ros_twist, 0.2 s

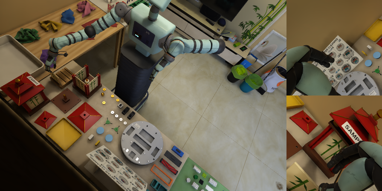R 626 -372 203, 0 1 -100, 100 9 0, 28, tips 13 19 104, 20 60 105, 6 59 105. L 366 293 555, 1 0 -100, -100 -1 -1, 81, tips 13 10 103, 18 -89 104, 3 -90 105. Base. Camera 993 457 1320, -51 -15 -85, -59 78 22

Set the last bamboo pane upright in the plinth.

right_twist: {linear: {x: 0.012, y: -0.009, z: -0.071}, angular: {x: -0.01, y: -0.02, z: -0.36}}
right_gripper: {position: 0.027}
right_thumb: {thumb_x: 0.000, thumb_y: 0.000, thumb_z: 0.000}
right_index: {index_x: 0.000, index_y: 0.000, index_z: 0.000}
right_middle: {middle_x: 0.000, middle_y: 0.000, middle_z: 0.000}
left_twist: {linear: {x: 0.000, y: 0.000, z: 0.000}, angular: {x: 0.00, y: 0.00, z: 0.00}}
left_gripper: {position: 0.081}
left_thumb: {thumb_x: 0.000, thumb_y: 0.000, thumb_z: 0.000}
left_index: {index_x: 0.000, index_y: 0.000, index_z: 0.000}
left_middle: {middle_x: 0.000, middle_y: 0.000, middle_z: 0.000}
cmd_vel: {linear: {x: 0.000, y: 0.000}, angular: {z: 0.00}}
